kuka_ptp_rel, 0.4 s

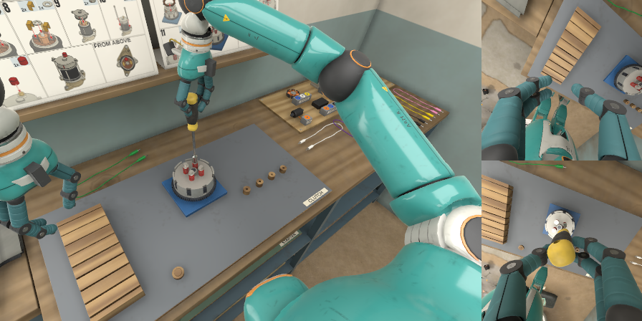R joints 115 44 -69 62 -80 102 -68, 588 -118 318, 5 6 -100, 39 -92 -4, 20, tips 0 -20 145, 12 22 146, -12 13 144. L joints 100 64 -53 97 -79 110 -2, 478 209 292, 0 0 -100, 50 -87 0, 30, tips 0 24 145, 12 -23 147, -12 -23 147. Torso joints 455. Base. Camera 130 133 692, 50 -47 -73, -60 -79 9

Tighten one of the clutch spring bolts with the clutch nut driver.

R: PTP_REL {A1 0.85, A2 -0.21, A3 -1.49, A4 1.38, A5 -0.72, A6 -0.61, A7 24.84}
R: GRIP(5.5)
L: GRIP(29.5)
